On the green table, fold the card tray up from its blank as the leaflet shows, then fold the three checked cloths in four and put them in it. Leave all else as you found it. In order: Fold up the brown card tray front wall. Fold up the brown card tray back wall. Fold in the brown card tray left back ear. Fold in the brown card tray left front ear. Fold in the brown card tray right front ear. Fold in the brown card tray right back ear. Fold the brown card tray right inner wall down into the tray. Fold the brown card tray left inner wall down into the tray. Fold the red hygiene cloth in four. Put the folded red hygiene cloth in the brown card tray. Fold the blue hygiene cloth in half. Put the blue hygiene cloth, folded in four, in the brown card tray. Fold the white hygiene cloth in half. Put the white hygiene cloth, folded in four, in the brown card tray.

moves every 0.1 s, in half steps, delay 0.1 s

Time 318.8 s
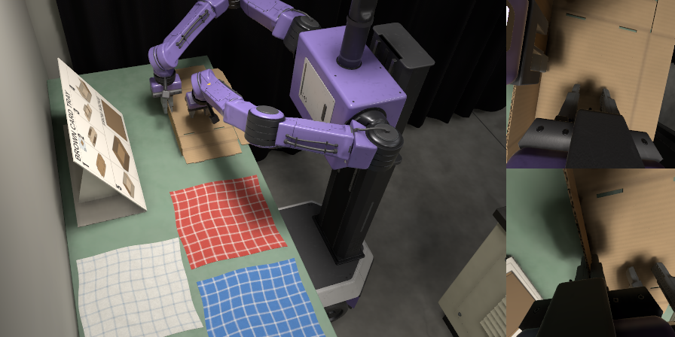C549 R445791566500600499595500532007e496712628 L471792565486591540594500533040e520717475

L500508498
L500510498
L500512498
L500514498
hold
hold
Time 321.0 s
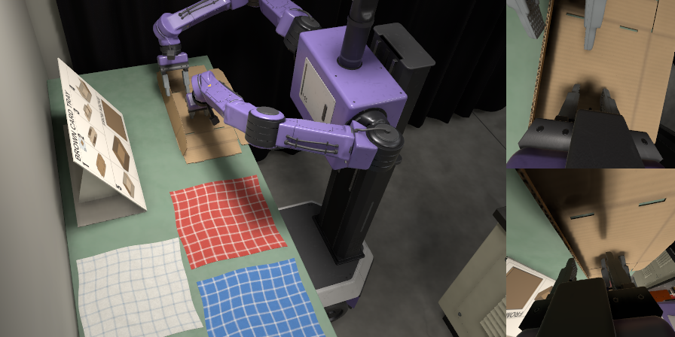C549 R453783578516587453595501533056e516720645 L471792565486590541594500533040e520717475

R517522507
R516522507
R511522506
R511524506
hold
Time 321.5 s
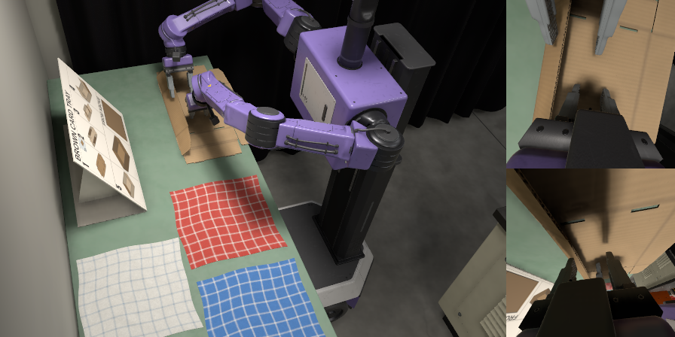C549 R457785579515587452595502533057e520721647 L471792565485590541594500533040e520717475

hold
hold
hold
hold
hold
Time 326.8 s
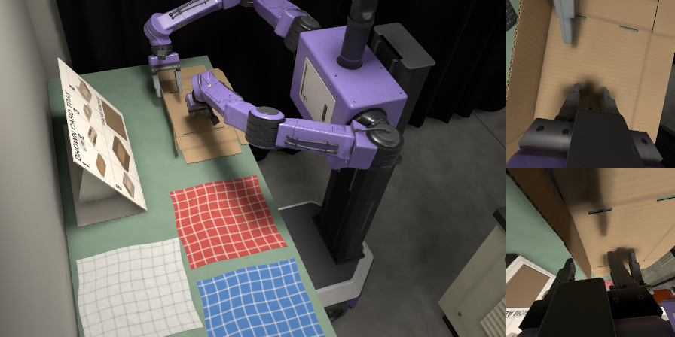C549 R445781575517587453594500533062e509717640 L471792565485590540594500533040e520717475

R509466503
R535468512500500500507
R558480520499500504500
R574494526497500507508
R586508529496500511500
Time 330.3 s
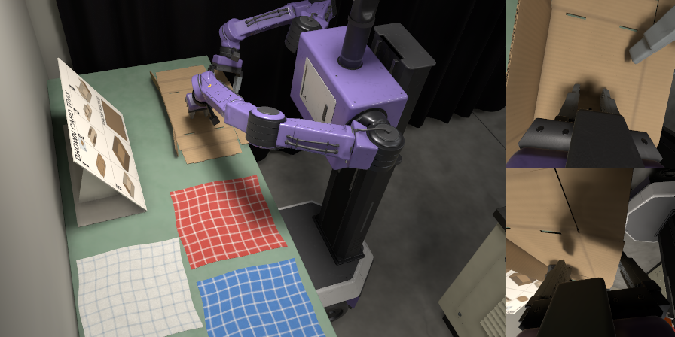C549 R490792591486581443588537530094e575734649 L470792565485590540594501534040e520717475

R491484495
R489484496
R489486496
hold
R491494497
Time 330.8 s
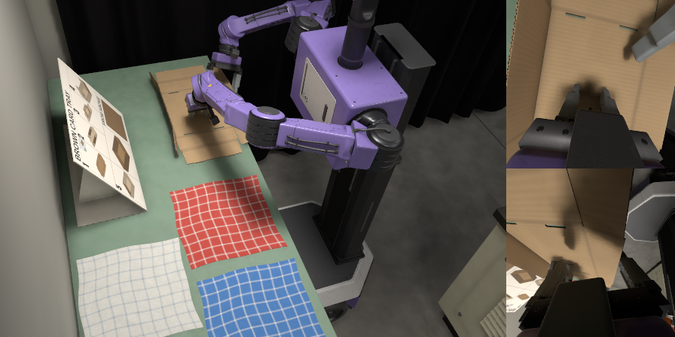C549 R489789590486581443588537531094e574733649 L470792565485590540594501534040e520717475

hold
hold
hold
R491494495
R489488496
R487486494
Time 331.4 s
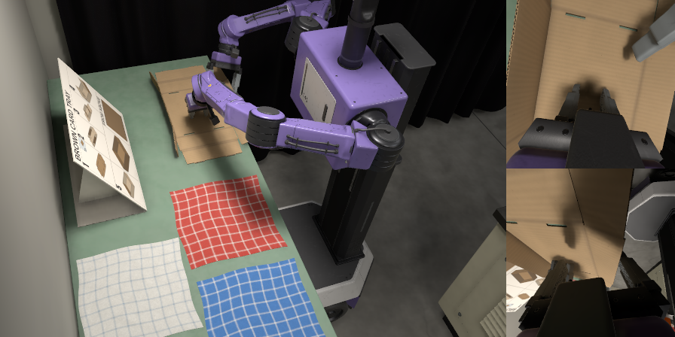C549 R489789590486581443588537531094e574733649 L470792565485590540594501534040e520717475

R485486495
R485486495
R485486495
R483488495
R483488495
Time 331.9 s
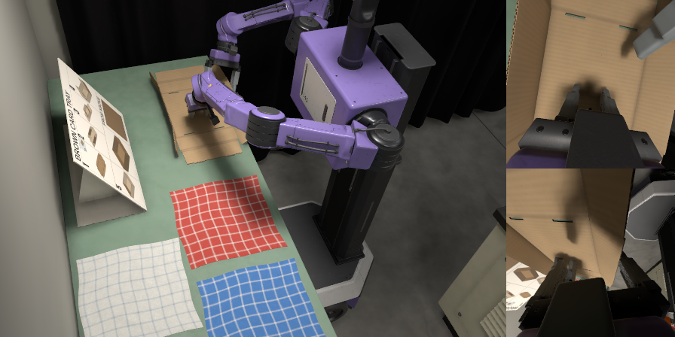C549 R487786590486581443588536531094e572732650 L470792565485590540594501534040e520717475

R483490495
R483490493
hold
hold
hold
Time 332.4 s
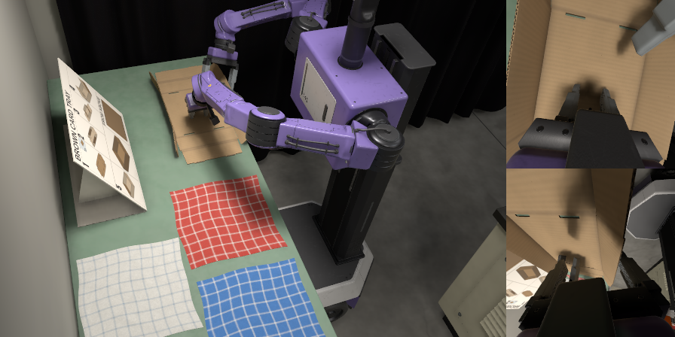C549 R485784589487581443588536531094e570731651 L470792565485590540594501534040e520717475

hold
R489498496498502500500
R485496495500502498500
R483496493501502494500
R481498493501502492500
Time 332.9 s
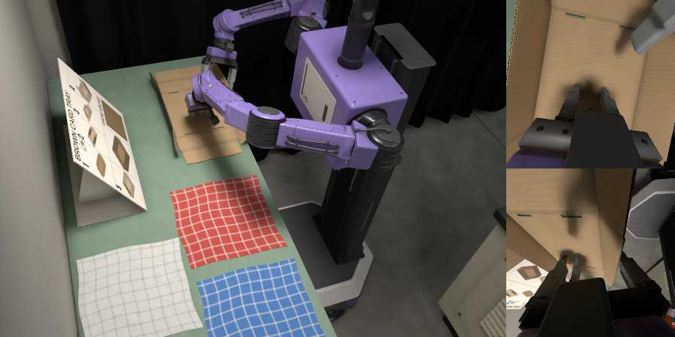C549 R485783589487581443588535531094e569731651 L470792565485590540594501534040e520717475

R481498493501502492500
R478498492503502491500
R479500494504500487500
R479502494505500483500
R476502492506502479500
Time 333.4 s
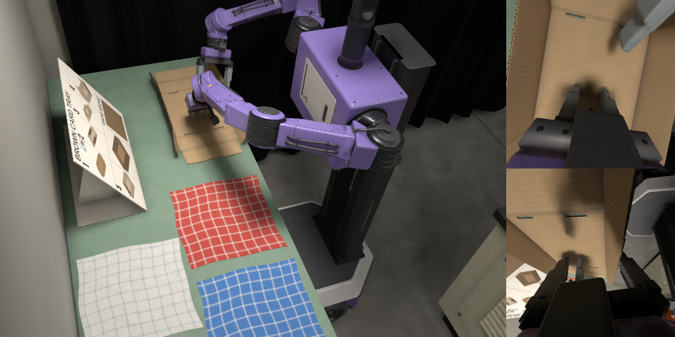C549 R482782588495584445591526532094e561729653 L470792565485590540594501534040e520717475

R474502492508502476500
R474498492510502474500
R474494492508500476500
R481492493505500483500
hold
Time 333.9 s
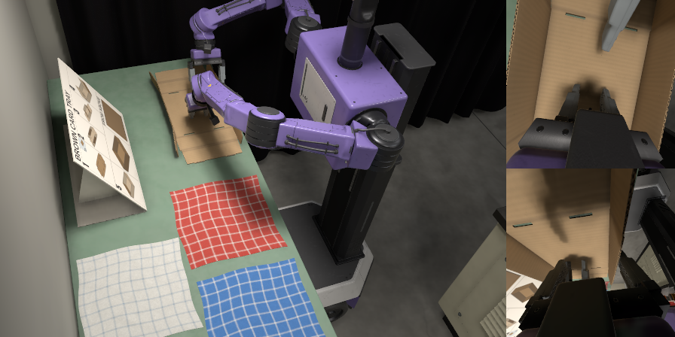C549 R477782586510586451594508533094e546725654 L470792565485590540594500534040e520717475

hold
R494498499500502500500
hold
hold
hold
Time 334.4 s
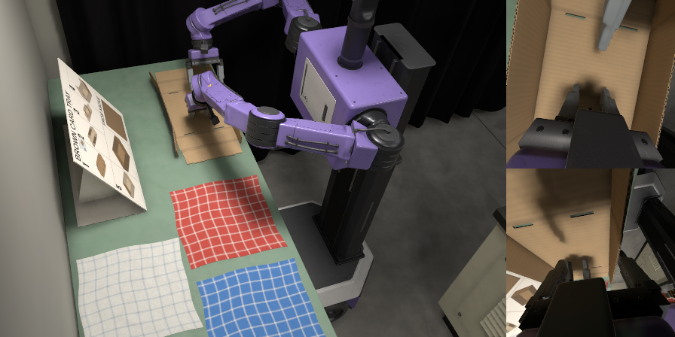C549 R477782586512587452595505532094e543724653 L470792565485590540594501534040e520717475

R487502498501498494492
R481504495502498489484
R475508494503498491500
R477510494501500496491
R481512495
R483512497500500500492
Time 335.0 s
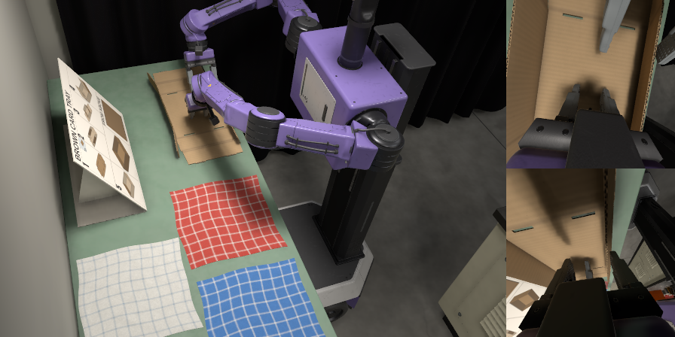C549 R474783585517587453594500534070e537723652 L470792565485590540594501534040e520717475

R485516497
R487518498500500502493
R492520499
R494520499
R492522499
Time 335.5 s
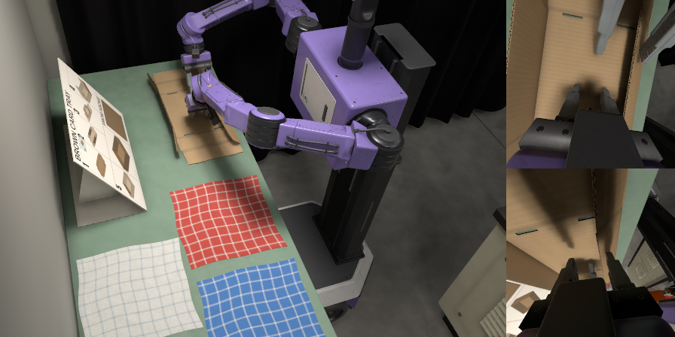C549 R472785584517587453594500534056e534723652 L470792565485590540594501534040e520717475

R490524500
hold
hold
hold
R494518501
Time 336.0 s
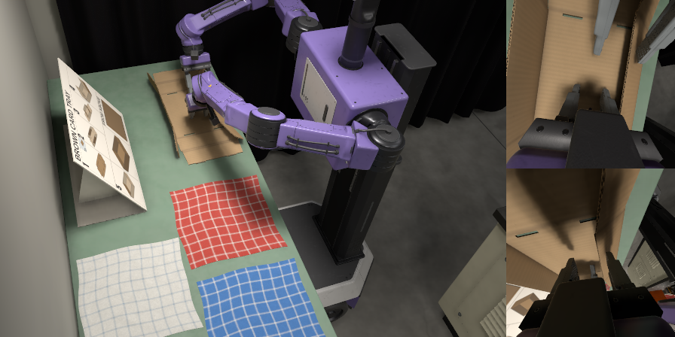C549 R472786584518587453594499533056e532723651 L470792565485590541594501534040e520717475

hold
hold
hold
hold
hold
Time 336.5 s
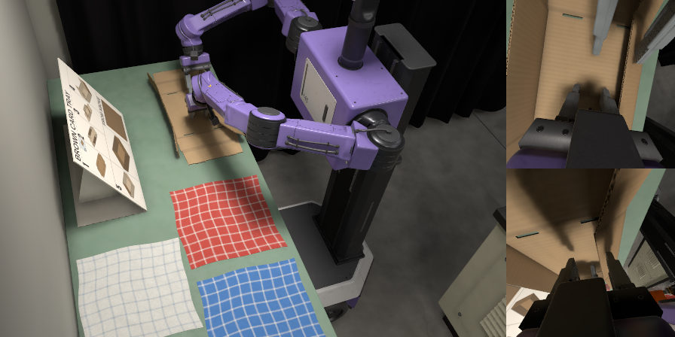C549 R471786584518587453594499533056e532723651 L470792565485590541594501534040e520717475

hold
hold
hold
hold
hold
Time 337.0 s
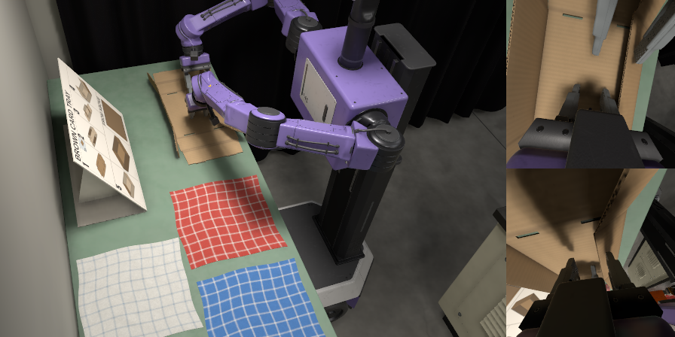C549 R471787584517587453594499533056e532723651 L470792565485590541594501534040e520717475

hold
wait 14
R503504504
R509494506
R516486509
R522482510 L502520502498502498500
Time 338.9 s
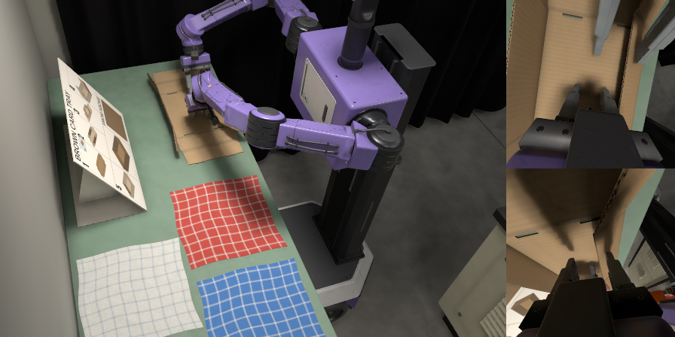C549 R472786584517587453594499533056e533723652 L470792565485590540594501534040e520717475

R526482512
R533484512
R537490514
R539494515
R537492516
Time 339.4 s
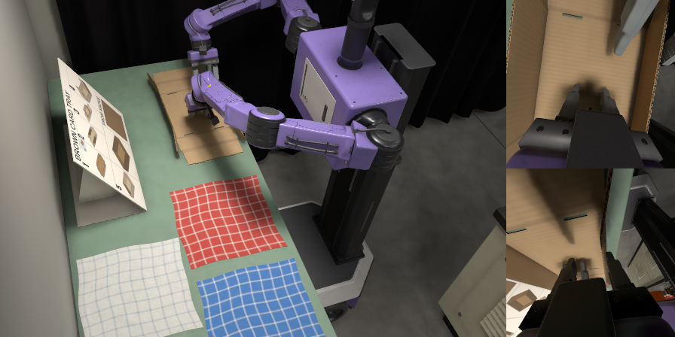C549 R479782587516587453594500533056e542724653 L470792565485590540594500534040e520717475

R531482515500500498494
R522470519504500499500
R513464528506500501485
R508472543513500502500 L502518502
R505484560515500503483e530504499
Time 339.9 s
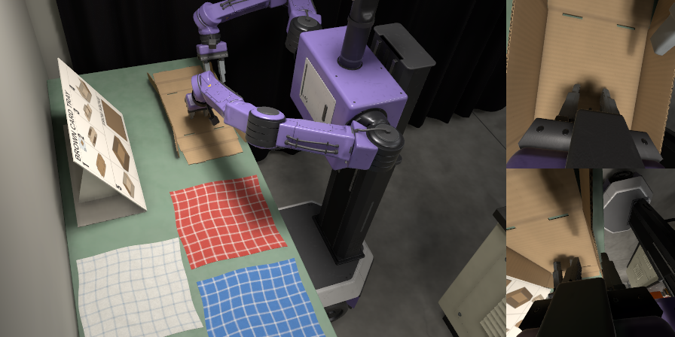C549 R485777590516588455594500533039e551724654 L470792565485590540594500534040e520717475

R505496576521500506500
R505502588522500508487 L502516502
R507510598519498507500
R508520604515498503493 L502514502
R507536594
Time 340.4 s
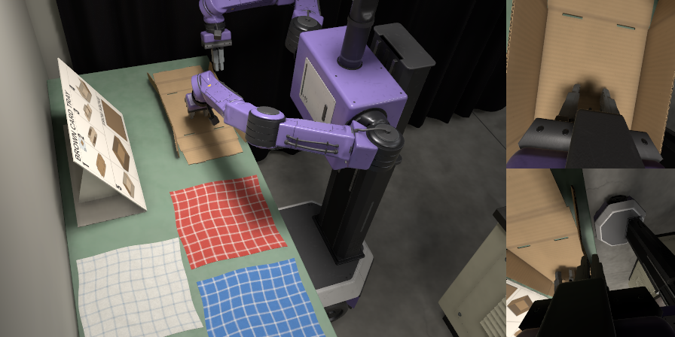C549 R487775607511594467594501533007e559725654 L470792565485590540594500534040e520717475

R504550579
R501560553502500500500e509520496 L502512502
R497558529
R496542513
hold
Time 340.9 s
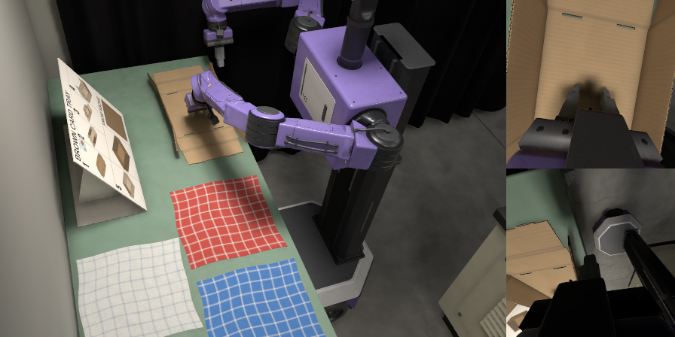C549 R487785622511595470594500534000e564727653 L470792565485591540594500534040e520717475

hold
hold
hold
R473504495500498500500
R447506489500494500500
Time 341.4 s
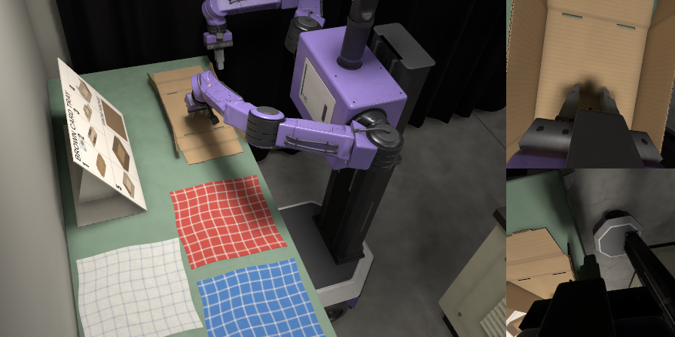C549 R487788623510595471594500534000e564728653 L470792565485591540594500533040e520717475

R437506487
R441504488
R451502488
R455502486
R456502479
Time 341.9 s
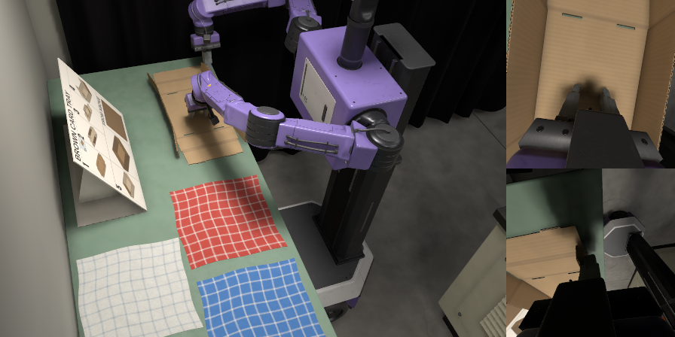C549 R476789620512595471593500536000e551727654 L470792565485591540594501533040e520717475

R456502471
R461502462
R466502455
R476500447
R488500441
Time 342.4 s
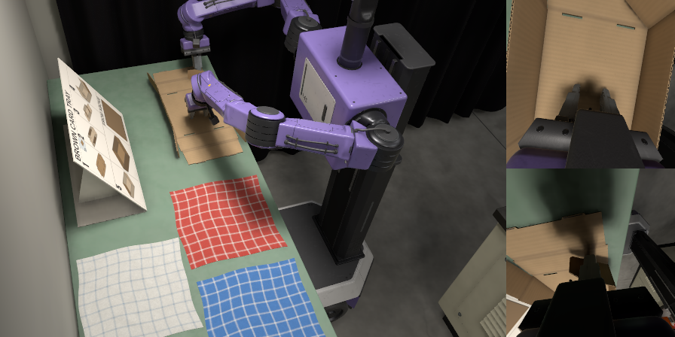C549 R467789612512595471593500536000e541725653 L470792565485591540594500533040e520717475

R498500441
R507502446
R514502453
R521502460
R526500465
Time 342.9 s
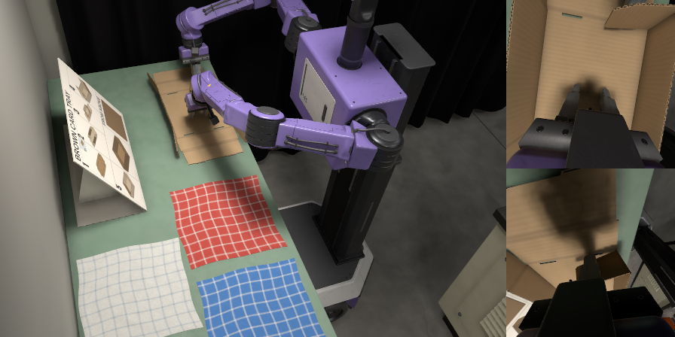C549 R468789601511595471593500536000e537724652 L470792565485591540594500533040e520717475

R531500470500500500500
R532500476
R531502480
R528502487
R525502492
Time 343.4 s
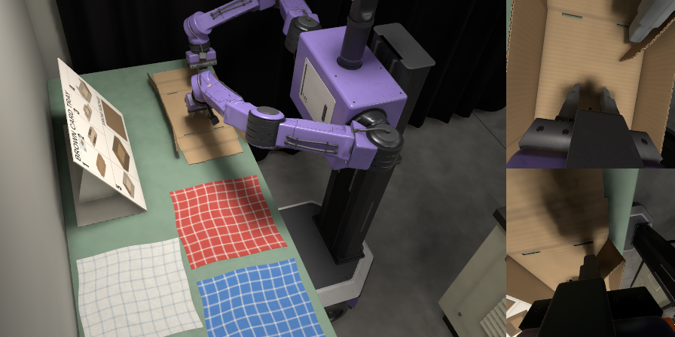C549 R475789595511595472593500536000e540725653 L470792565485591540594500533040e520717475

R515500495
hold
hold
hold
hold
R483502505
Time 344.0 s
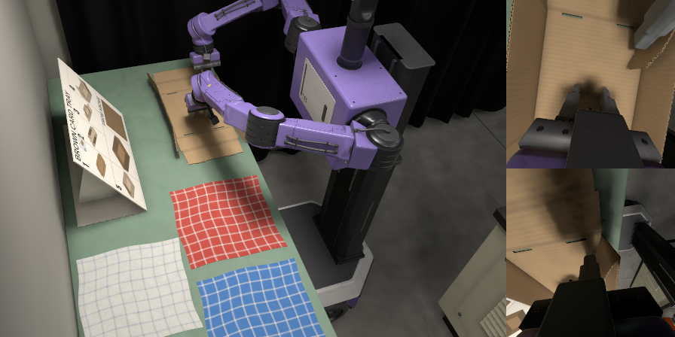C549 R478789594511595472593500536000e542725653 L470792565485591540594500533040e520717475

R466502512
R455502522
R453500531
R460500540
R468500546
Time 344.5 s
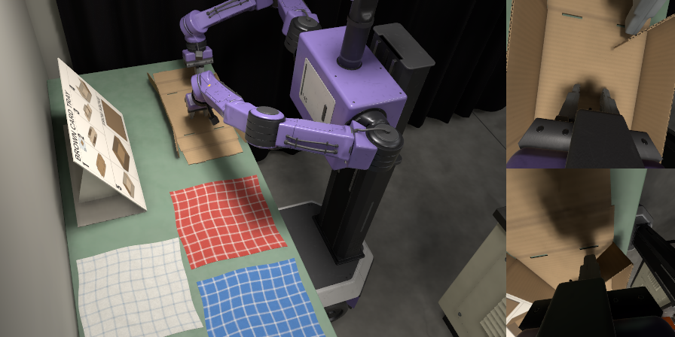C549 R470789598511595471593500536000e538724653 L470792565485591540594500533040e520717475

R477502553
R480500556
R470492550
R454482541
R437470521
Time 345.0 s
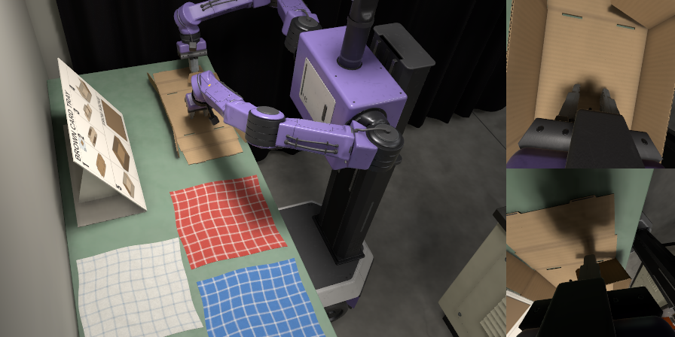C549 R464788609511595471593500536000e537724652 L470792565485591540594501533040e520717475

R426462505
R412454487
R402450477
R389460467
R382474462
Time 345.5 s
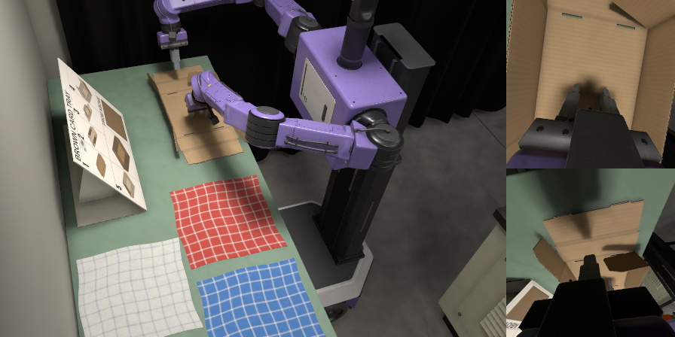C549 R447779608512595471593500536000e523721648 L470792565485591540594500533040e520717475

R379488457
R382500456
R406516462
R432532471
R458556483
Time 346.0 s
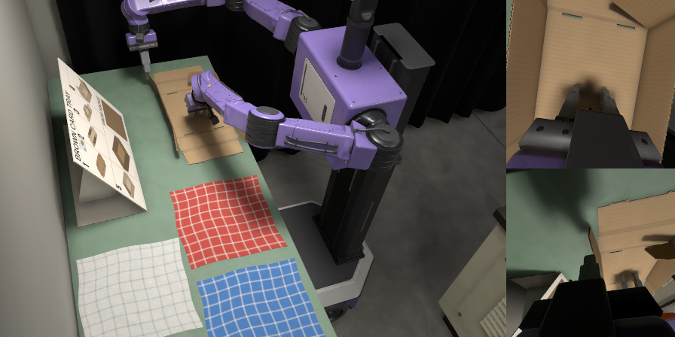C549 R423778599512595471593499536000e500717632 L470792565486591540594500533040e520717475

R474570490
R485558497
hold
hold
hold
